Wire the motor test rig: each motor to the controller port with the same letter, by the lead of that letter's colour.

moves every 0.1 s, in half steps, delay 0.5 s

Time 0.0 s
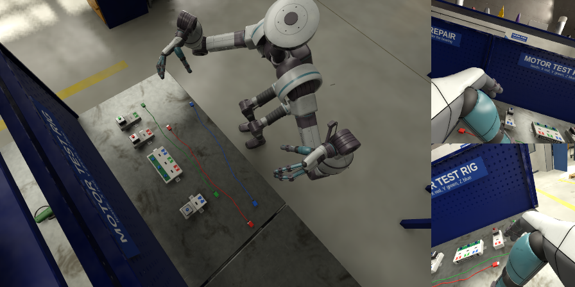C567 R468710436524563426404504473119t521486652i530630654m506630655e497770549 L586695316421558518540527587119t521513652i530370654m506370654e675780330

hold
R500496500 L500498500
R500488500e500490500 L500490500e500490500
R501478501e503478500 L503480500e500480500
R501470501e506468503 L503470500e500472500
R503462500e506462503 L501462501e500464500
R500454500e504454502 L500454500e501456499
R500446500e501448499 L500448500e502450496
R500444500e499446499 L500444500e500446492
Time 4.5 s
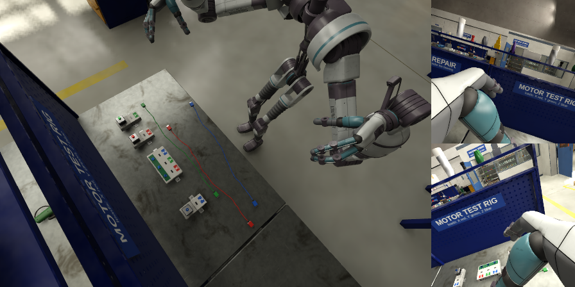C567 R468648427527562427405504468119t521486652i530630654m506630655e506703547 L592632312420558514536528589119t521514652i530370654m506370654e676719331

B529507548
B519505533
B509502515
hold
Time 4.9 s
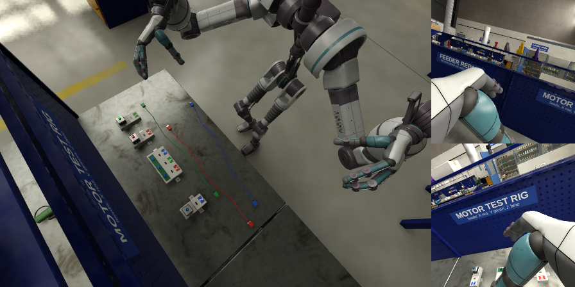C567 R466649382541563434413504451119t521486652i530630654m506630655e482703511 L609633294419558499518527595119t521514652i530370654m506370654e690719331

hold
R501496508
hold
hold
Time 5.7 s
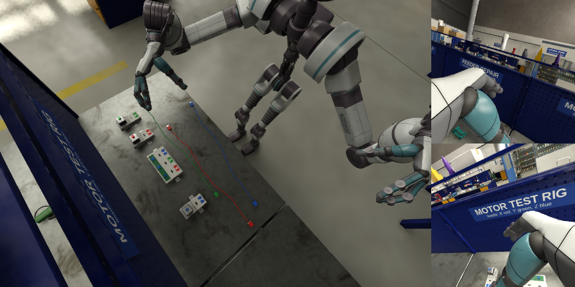C567 R471648356549563439420504440119t521486652i530630654m506630655e468703480 L624632286419558488506528596119t521514652i530370654m506370654e701719332

E499501
E486510
E459529
L500500500 E427551
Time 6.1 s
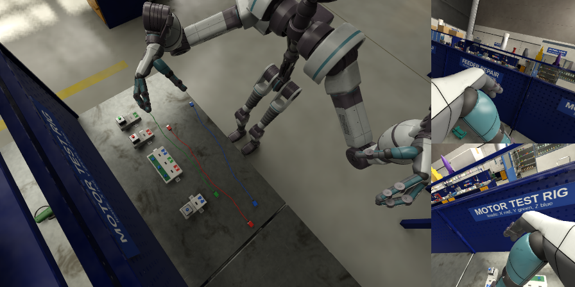C567 R471648356549563439420504440119t521486652i530630654m506630655e468703479 L624633286419558488506527596119t521513652i530370654m506370654e701719332

E406566
E404567
E424553
hold
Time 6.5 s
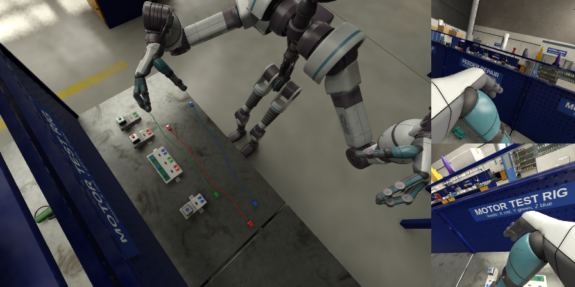C567 R471648356549563439420504440119t521486652i530630654m506630655e468703480 L624633286419558488506527596119t521513652i530370654m506370654e701719332

hold
R500500500
hold
hold
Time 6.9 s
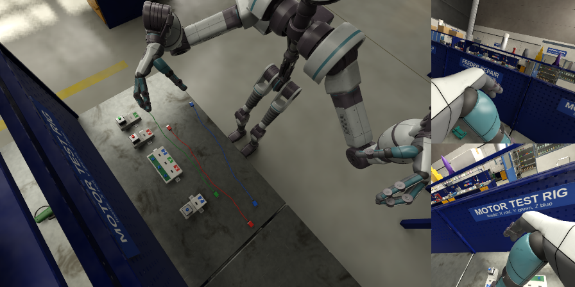C567 R471648356549563439420504440119t521486652i530630654m506630655e468703479 L624633286419558488506527596119t521514652i530370654m506370654e701719332

hold
hold
Lm500501500
Li498500500m500515501
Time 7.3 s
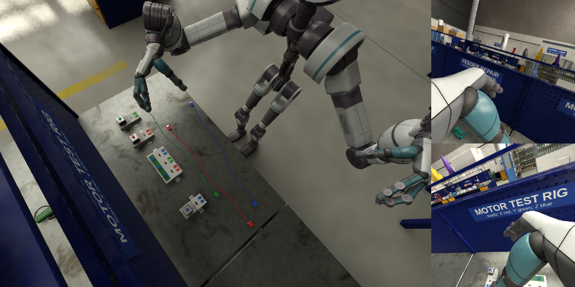C567 R471648356549563439420504440119t521486652i530630654m506630655e468703479 L624633286419558488506527596119t521514652i530370654m506370654e701719332

Li495500500m500553484
Li493500499m502569455
Li494500499m503553446
Lm502522461
hold
Lm500502492
Lm500500494
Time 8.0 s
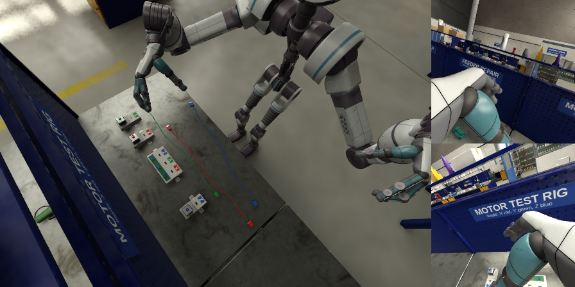C567 R471648356549563439420504440119t521486652i530630654m506630655e468703479 L624633286419558488506527596096t521514652i525371653m506424637e701719332

hold
Ri499500500m500498500
Ri497500500m500476498
Ri494500500m500446482
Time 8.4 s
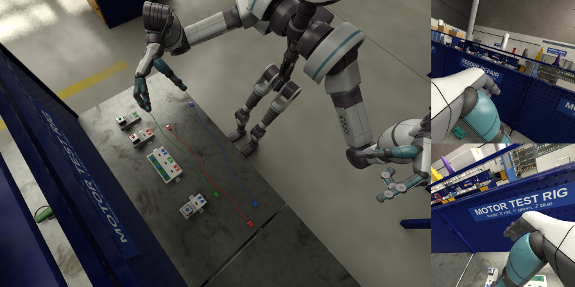C567 R471648356549563439420504440119t521486652i530630654m506630655e468703479 L624633286419558488506527596085t521514652i522371653m508446598e701719332

Ri493500499m502434454
Rm503453449
Rm502480464
hold
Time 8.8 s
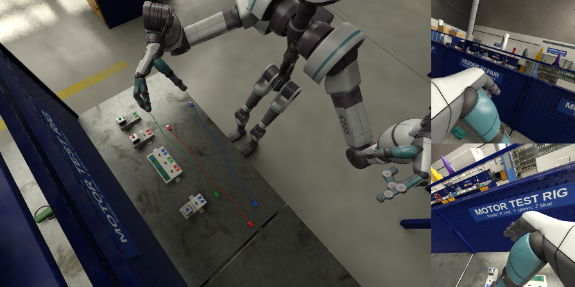C567 R471648356549563439420504440119t521486652i529630654m506623654e468703479 L624633286419558488506527596085t521514652i522371653m508445593e701719332

Rm500498492
Rm500499494
hold
hold
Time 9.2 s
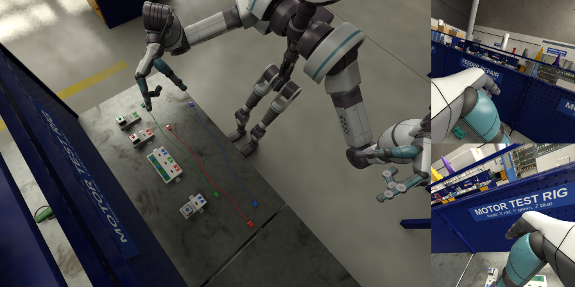C567 R471648356549563439420504440084t521486652i522626654m508556602e468703479 L624633286419558488506527596085t521514652i522371653m508445593e701719332

hold
hold
hold
hold
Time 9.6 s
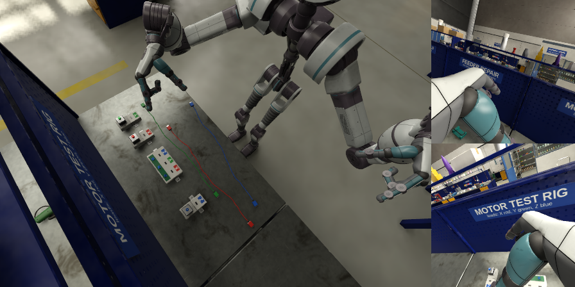C567 R471648356549563439420504440083t521486652i522626654m508554594e468703479 L624633286419558488506527596085t521514652i522371653m508445593e701719332

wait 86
R519534479507506503500t500502501i499497501 Lt500497501i500510502
R538568459513512506500t500506501i499493500 Lt500494501i500513502
R549584449518514507500t500509501i500491500 Lt500491501i500514501
R549582449518514507500t500511501i500490500 Lt500490500i500512500
R547582451518514507500t500511501i500491500 Lt500490500i500511500
R546584452518512507500i500490500 Lt500490500i500510497
R543582453517510508500t500504498i500490495 Lt500490500i501510491
R543584453514508508500t500506499i501490490 Lt500490500i502510486
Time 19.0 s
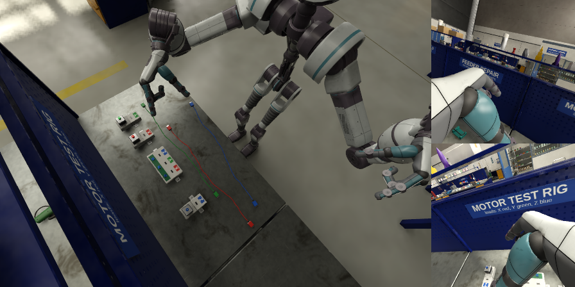C567 R474655352545566440418505444079t522488652i521621655m508554593e469704477 L624633286419558488506527596078t522511653i522380654m508445593e701719332

R540586453512506507500t500508499i502491485e521522468 Lt500490495i502509485
R538588453509504505500t500508498i503491485e523524472 Lt501489487i502509490
R536588455506500505500t500510492i502491490e526528477 Lt502490483i501509495
R535590456505496507500t502511485i502491496e528532484 Lt502491485i501503499
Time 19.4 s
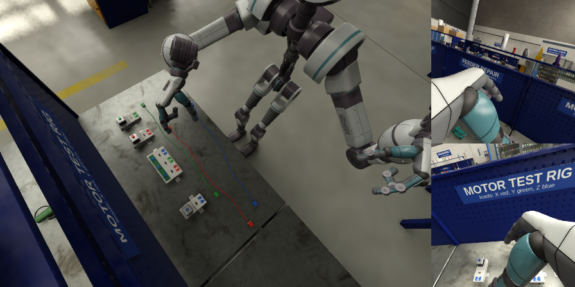C567 R484673341536576445412508453059t522502654i521608655m508554593e473708469 L624633286419558488506527596057t522498653i522395654m508445593e701719332

R532588457501492506500t502511483i500497500e527534489 Lt501491492i501503500
R531592458499490504500t501510488i500496500e527538496 Lt500491497i500502500
R528594459497488503500t500509494i500498500e527540499 Lt500496502i501507498m500500499
R528592459497486503500t500500502i501496499m500500499e528536500 Lt500504500i500501500m501500500
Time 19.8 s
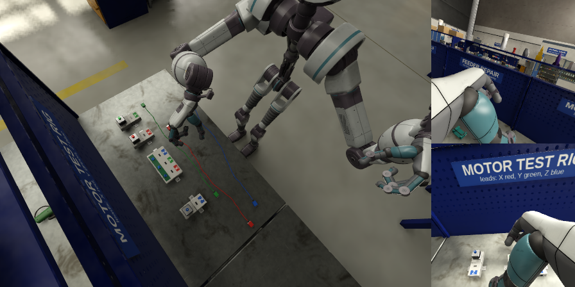C567 R493694330530582451410508458041t522511652i524592637m508554593e479714461 L624633286419558488506527596034t523482645i525410636m508445593e701719332

R527592460496486505500t501508500i502488496m500500497e527536501 Lt500502499
R524592460495486503500t501497499i500500501m501500500e528534500 Lt500498498m500500501
R526596462496488502500t500501498i499503501m500500501e530536498 Lt500495499
R525594463496490502500t500501499e531532497 Lt501495498i501505498m500500499
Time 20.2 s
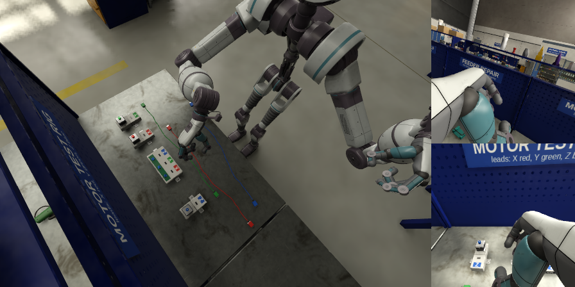C567 R499712322529584454412505454025t524524635i525587635m508554593e483720459 L624633286419558488506527596022t524472634i526414635m508445593e701719332

R524594468496494502500e532532495 Lt501488496i502513495m500500496
R520588472497496500500i500501500 Lt500500501i499500500m500501500
R515574479 Lt500502502i499494502m500500502
R511556486 Lt499505502
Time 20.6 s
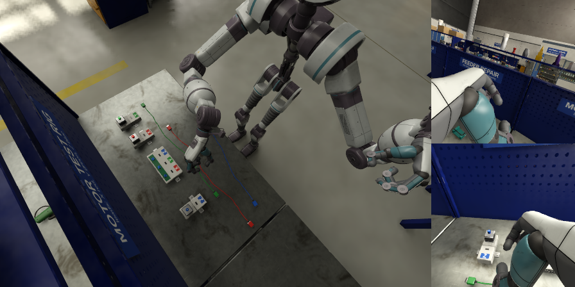C567 R505731313531584456417502445015t524531634i526578633m508554591e489727459 L624633286419558488506527596021t524472633i526415635m509445593e701719332

R505530494
hold
hold
hold
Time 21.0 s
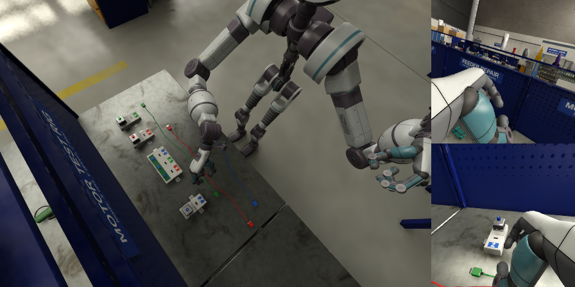C567 R510751305533584457420500440018t524531633i525584635m508554593e496733457 L624633286419558488506527596008t525463631i527423632m509446591e701719332

R513516493
R527532483502498501500
R530540478502496501500e518508481
R526536477e517506483
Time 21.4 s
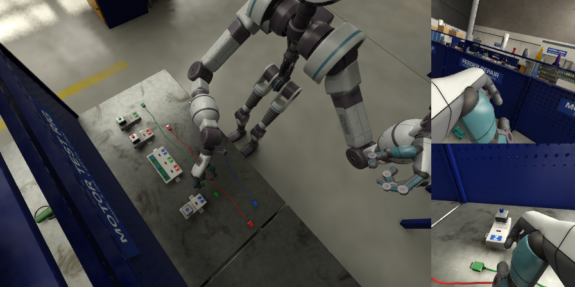C567 R512759304533584456420500440018t524531633i525585635m508554593e499736457 L624633286419558488506527596017t524468633i526415635m509445593e701719332

R524538476e522510482
R522538476e525510482
R513530484
R505522494
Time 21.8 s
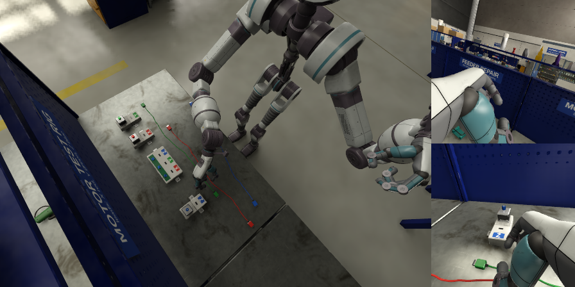C567 R515762302533584457421500439018t524531633i525585635m508554593e501738455 L624633286419558488506527596017t524468633i526415635m509445593e701719332

R499524502
R500520503
R499514502
hold
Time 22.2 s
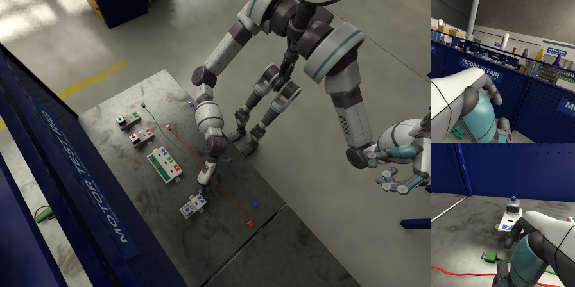C567 R520770297534584458421500438018t524531633i525585635m508554593e506739451 L624633286419558488506527596017t524468633i526415635m509445593e701719332

hold
Rt499501500i500498500
Rt499504500i500495500
hold
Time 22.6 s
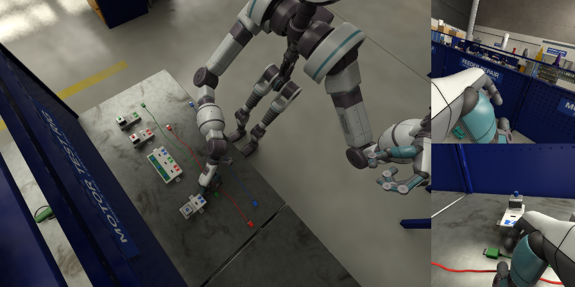C567 R521774296533584457421499439017t525532633i526584635m508554593e508741451 L624633286419558488506527596017t524468633i526415635m509445593e701719332

Ri500495500
Rt499498501i501495500
Ri501495500
R498506499i501495500
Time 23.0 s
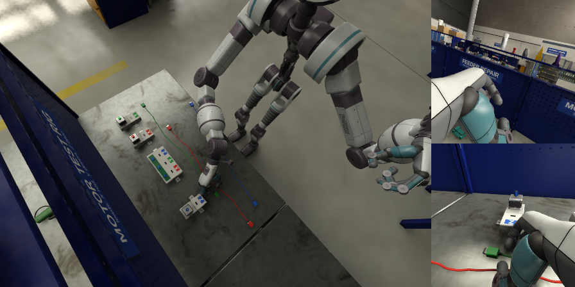C567 R521774296533584457421499439017t525532633i526584635m508554593e508741451 L624633286419558488506527596017t524468633i526415635m509445593e701719332

Ri500495500
Ri500495500
Ri500495500
Ri500495500
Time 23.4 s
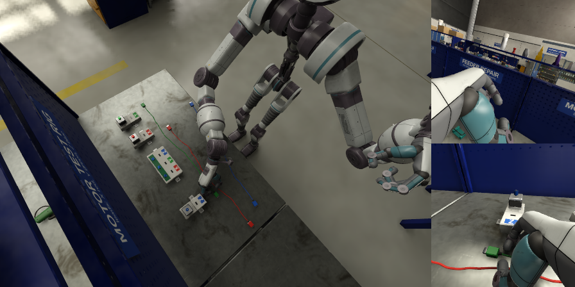C567 R521775296533584457421500439011t525535632i526578635m508554593e508741451 L624633286419558488506527596017t524468633i526415635m509445593e701719332

Ri500495500
Ri501495500
Ri501495499
Rt498499501i500499500
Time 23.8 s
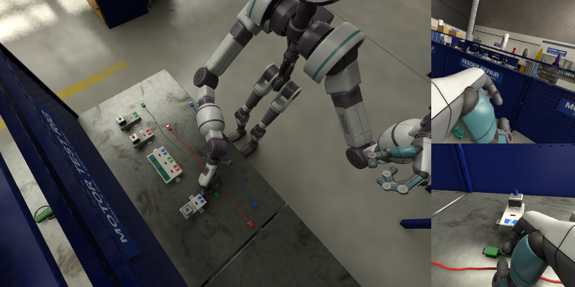C567 R520775296534584457421500439009t526534632i527572635m508554593e508741451 L624633286419558488506527596017t524468633i526415635m509445593e701719332

Rt499507499i501494496m500500498
Rt498500501i500499499m500501500
Rt498502501i500498500m500500501
Rt499503501
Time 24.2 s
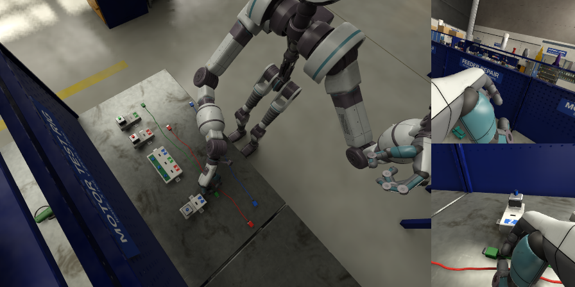C567 R520775296534584458421501438006t526534632i528566636m508554593e508741451 L624633286419558488506527596017t524468633i526415635m509445593e701719332

hold
Rt499505501
Rt499506499i501496497m500500499
Rt500516494i503487491m500500497
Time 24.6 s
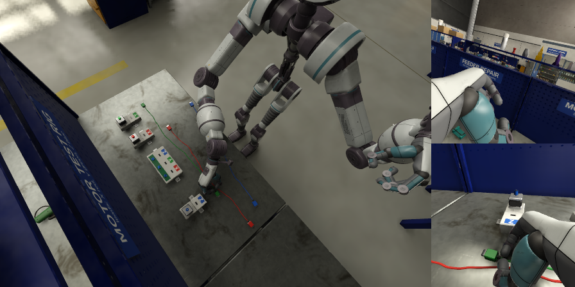C567 R521775296534584458421500438000t526537632i529561633m508554592e508741451 L624633286419558488506527596017t524468633i526415635m509445593e701719332

Rt502525487i505479483m500499496
Ri505481486m500500496
Rt502521489i504484487m500500496
Rt501519491i503486489m500500496
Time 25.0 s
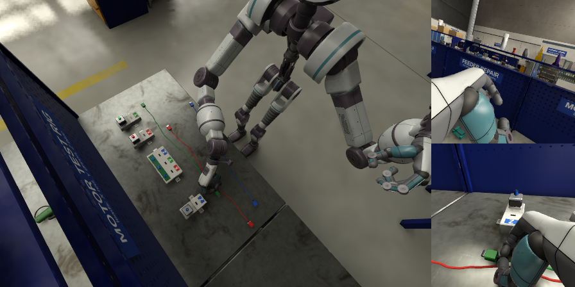C567 R521775296534584457421500438000t526540633i528561635m508554593e508741451 L624633286419558488506527596017t524468633i526415635m509445593e701719332

R498504499t501516492i503488491m500500496
R498500499t500514494i502490493
R498496499t500511495i502492494m500501498
R498490499t499508496i501494496m500501500
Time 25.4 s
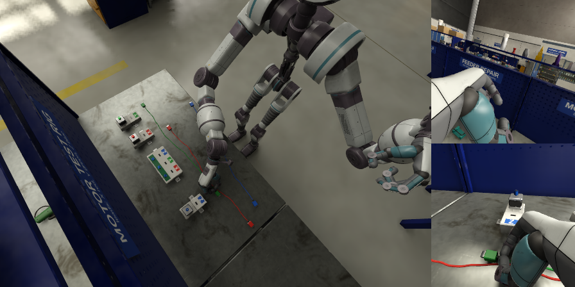C567 R521775296534584457421500438000t526543632i529558633m508554589e508741451 L624633286419558488506527596017t524468633i526415635m509445593e701719332

R498482499t500505497i501497497m500500501
R500474500t499505497m500500502
R500468500t499506497m500500502e487488497
R500468500i500496497
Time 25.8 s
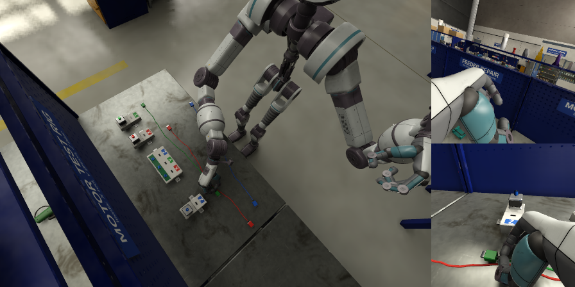C567 R521774296534584457421500439000t526543633i529559634m508554584e508741451 L624633286419558488506527596017t524468633i526415635m509445593e701719332

R500480500t500506497i500495497
R500494500t501507497
Rt501506497
Rt501507497
